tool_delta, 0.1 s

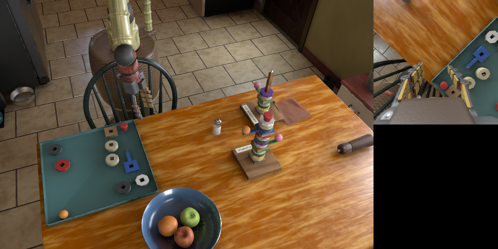R -176 986 1007, 18 98 -5, -39 2 -92, 69. Base. Camera 1130, 1 73 68, 100 -1 0

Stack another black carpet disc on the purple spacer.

R459536498499498499500
